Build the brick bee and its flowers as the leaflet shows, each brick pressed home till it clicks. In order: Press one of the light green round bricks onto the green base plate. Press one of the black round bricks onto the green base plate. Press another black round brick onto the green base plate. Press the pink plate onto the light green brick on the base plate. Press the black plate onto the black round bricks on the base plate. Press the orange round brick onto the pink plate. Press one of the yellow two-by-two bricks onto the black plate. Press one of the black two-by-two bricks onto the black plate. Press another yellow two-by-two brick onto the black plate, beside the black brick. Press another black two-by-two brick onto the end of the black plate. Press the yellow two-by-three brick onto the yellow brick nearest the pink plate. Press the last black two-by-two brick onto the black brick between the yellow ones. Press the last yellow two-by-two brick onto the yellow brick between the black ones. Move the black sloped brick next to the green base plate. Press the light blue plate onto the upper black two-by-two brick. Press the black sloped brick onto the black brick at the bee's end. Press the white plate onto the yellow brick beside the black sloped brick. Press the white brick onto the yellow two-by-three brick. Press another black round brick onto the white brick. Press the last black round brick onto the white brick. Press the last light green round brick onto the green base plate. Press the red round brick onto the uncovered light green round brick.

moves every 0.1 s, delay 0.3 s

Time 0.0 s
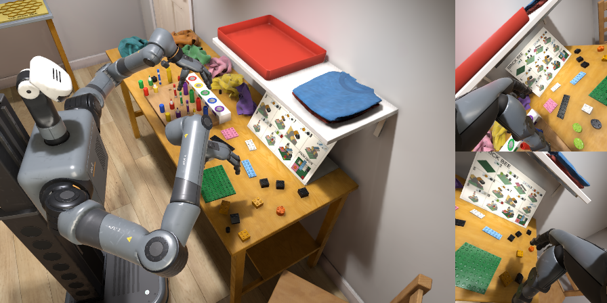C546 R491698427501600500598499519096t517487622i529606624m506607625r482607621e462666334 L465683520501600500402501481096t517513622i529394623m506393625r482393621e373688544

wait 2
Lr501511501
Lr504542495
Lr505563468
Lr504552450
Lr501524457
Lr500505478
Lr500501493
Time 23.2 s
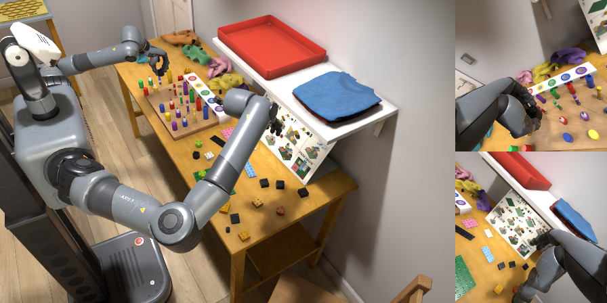C546 R522671435500600500573500568096t517487622i529606623m506607625r482607621e471647339 L425695562500600501435501424023t517474623i525434625m506434625r486457556e323675534

L526503452e531487514
L526505452
L527506453
L528508453t502480494i499510497m500511496
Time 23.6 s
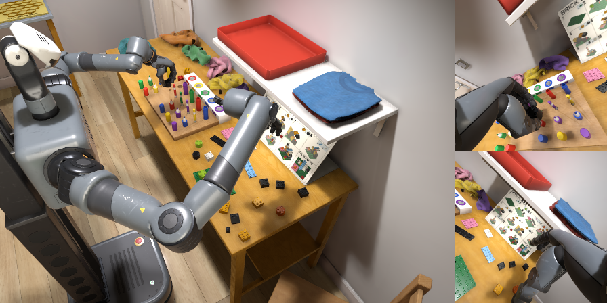C546 R522671435500600500573500568096t517487622i529606623m506607625r482607621e471647339 L436695542500600501435501424023t516474623i525434625m506434625r486457556e334668540

L528509453
L528511453
L528512454500501500500
L528514454500504499500
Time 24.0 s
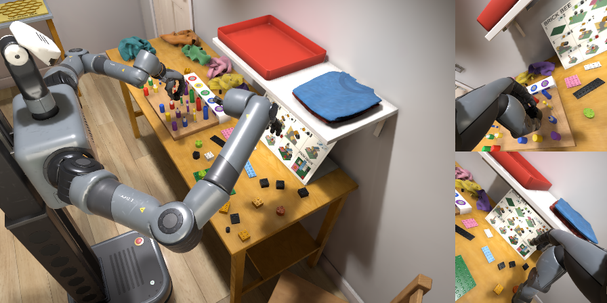C546 R522671435500600500573500568096t517487622i529606623m506607625r482607621e471647339 L448698521500600501436501424023t516474623i525434625m506434625r486457556e356674543

L528515456499506499500
L528517457499508500500
L528519458500510500500e535510483
L528521458500511500500e532507483
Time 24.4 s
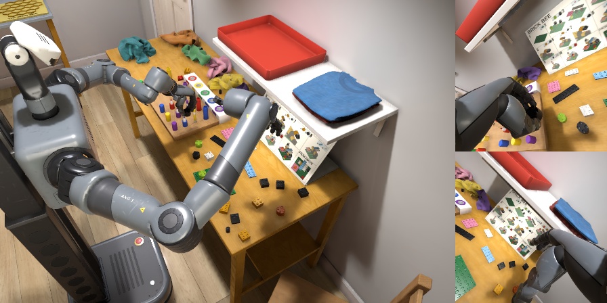C546 R522671435500600500573500568096t517487622i529606623m506607625r482607621e471647339 L460704501500600501433501426023t516474623i525434625m506434625r486457556e378682537

L528523460499512500500e528507482
L528526462499512499500e524508481
L527530463499512499500e521508481
L526533467499512499500
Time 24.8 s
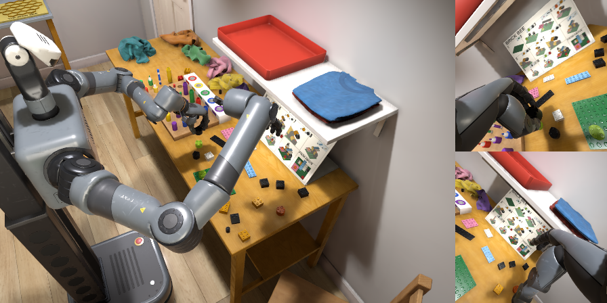C546 R522671435500600500573500568096t517487622i529606623m506607625r482607621e471647339 L473712483499600501423500436023t516474623i525434625m506434625r486457556e392686529

L524538471499511500500
L520540477499510500500
L516541483499509499500
L509536491499507499500
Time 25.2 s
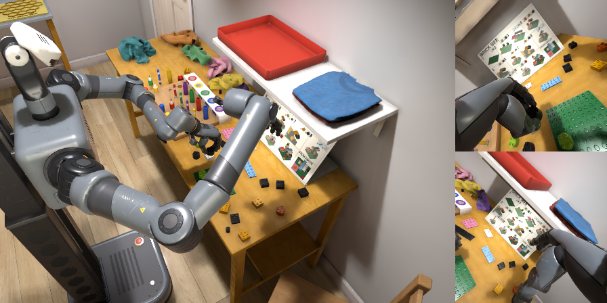C546 R522671435500600500573500568096t517487622i529606623m506607625r482607621e471647339 L485726468500600501413500451023t516474623i525434625m506434625r486457556e401690520

L504527497499504499500e497505498
L501516500499502500500
L500506501499501500500
hold
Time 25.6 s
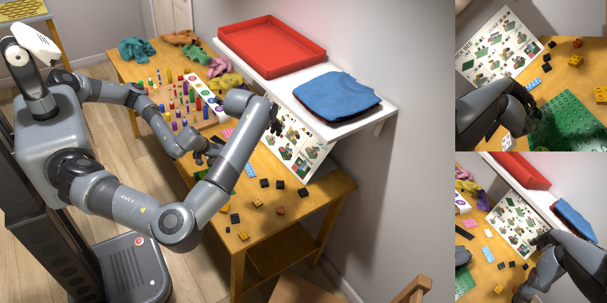C546 R522671435500600500573500568096t517487622i529606623m506607625r482607621e471647339 L491742461500600501408500462023t516474623i525434625m506434625r486457556e403693516

hold
hold
L500505500500500499500
L500509500501500499500
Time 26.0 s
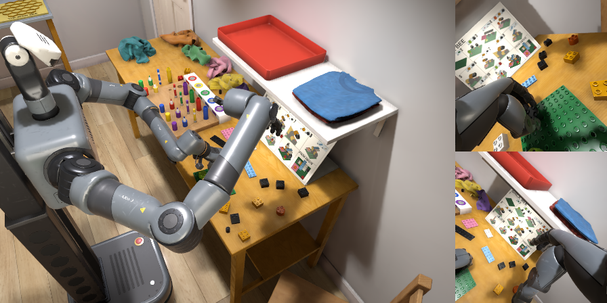C546 R522671435500600500573500568096t517487622i529606623m506607625r482607621e471647339 L491745461500600500407500463023t516474623i525434625m506434625r486457556e402693516

L500507500
L500502500
hold
L500500500
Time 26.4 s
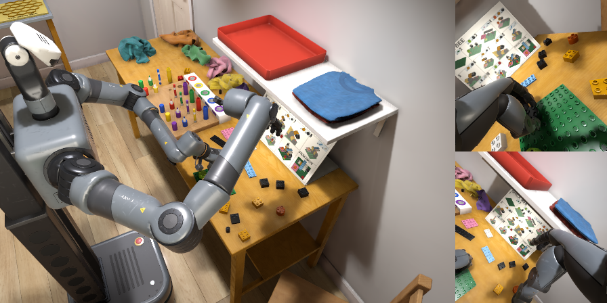C546 R522671435500600500573500568096t517487622i529606623m506607625r482607621e471647339 L491747461500600501407501463023t516474623i525434625m506434625r486457556e402694515

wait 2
L500500501
L500501502
L499501501
L498501500
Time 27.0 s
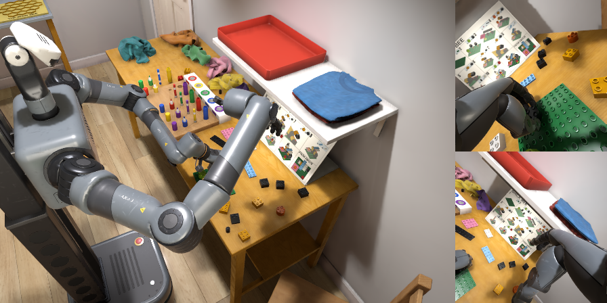C546 R522671435500600500573500568096t517487622i529606623m506607625r482607621e471647339 L491747461501600501407501463023t516474623i525434625m506434625r486457556e402694515

L499501498
L501501497
L502500499
L502500501
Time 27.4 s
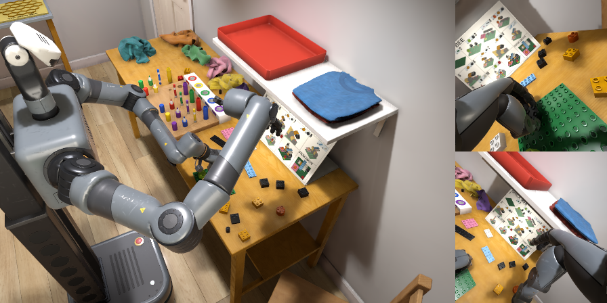C546 R522671435500600500573500568096t517487622i529606623m506607625r482607621e471647339 L490747461501600501407501463023t516474623i525434625m506434625r486457556e401695515

L501501501
L499503501
L499508501
L499514500
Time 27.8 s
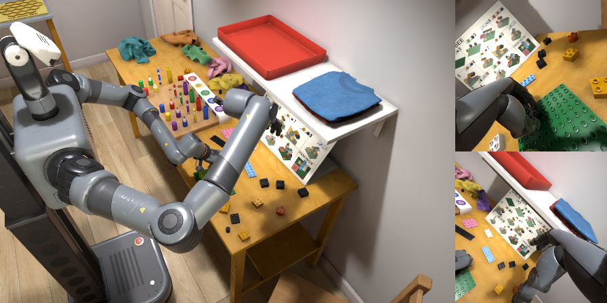C546 R522671435500600500573500568096t517487622i529606623m506607625r482607621e471647339 L491747461501600501407501463023t516474623i525434625m506434625r486457556e402695515

L499513500t503479494
Lt504477493i499510497m500511496
L499505501t504475492i499511496m500512495
L498501501t504474491i499512496
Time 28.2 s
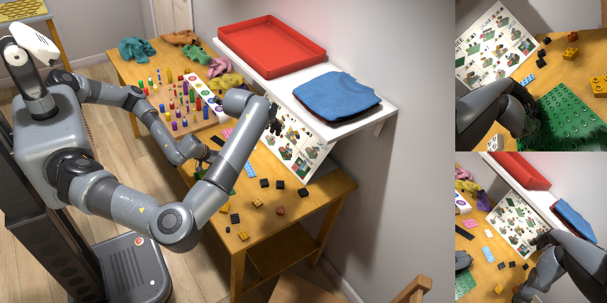C546 R521670435500600500573500568096t517487622i529606623m506607625r482607621e471647339 L491749461502600501407502463023t516474623i525435624m506435624r486457556e401695514

L499500500m500513495
L499500500t504473491i499513496
hold
hold
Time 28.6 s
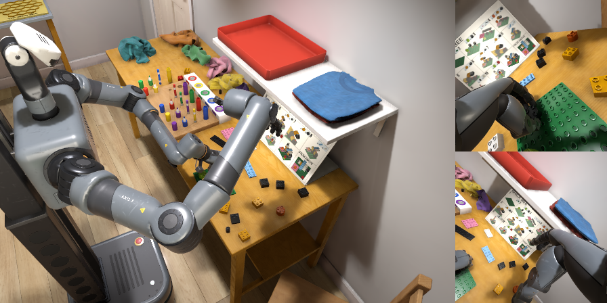C546 R522671435500600500573500568096t517487622i529606623m506607625r482607621e471647339 L491749461501600501407501463023t517474623i525434624m506435624r486457556e401695515

Lt503474491i499512496
Lt502482495i499509498m500509497
Lt501495499i500503499m500503499
Lt500501500i500499500m500499500
Lt500501500i500499500m500499500
Lt500501500i500498500m500498500
L500500500t500502500i500498500m500498500
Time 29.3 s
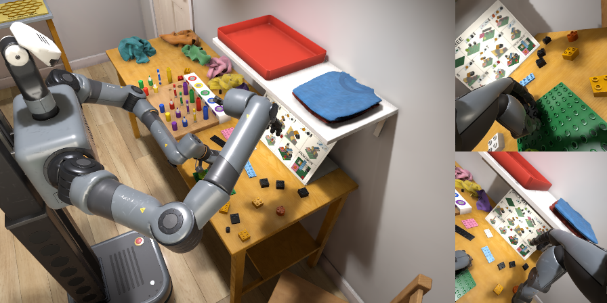C546 R522671435500600500573500568096t517487622i529606623m506607625r482607621e471647339 L491748461501600501407501463025t517475623i525434624m506434625r486457556e401695515

Lt500506500i501493500m500493500r500501502
Lt500508500i501492500m500491500r500501505
Lt500506500r500501505
Lt500502500r500501505
Lr500501505
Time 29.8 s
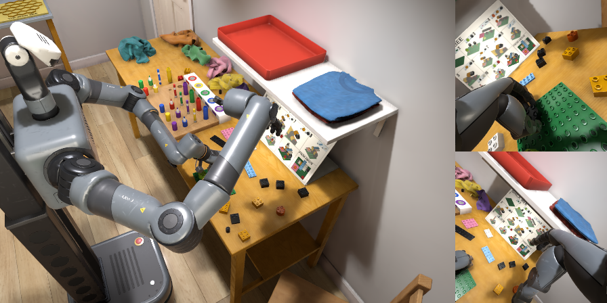C546 R522671435500600500573500568096t517487622i529606623m506607625r482607621e471647339 L491749461501600501407501463035t517480623i526428624m506428625r487458557e401695515

Li500499500r500501505
hold
hold
hold
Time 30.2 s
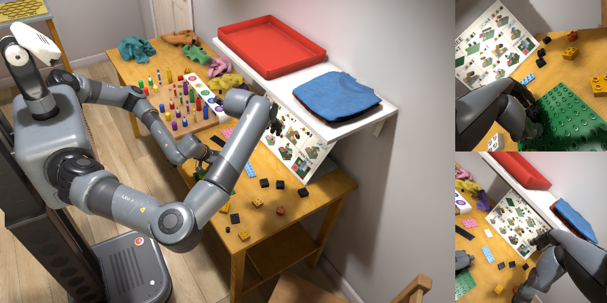C546 R522671435500600500573500568096t517487622i529606623m506607625r482607621e471647339 L491749461501600501407501463044t517484623i526424624m506423625r487459563e401695515

hold
L500499500
L500494500
L500489500
L500484500e503493504
L497482503500499500500e502492506
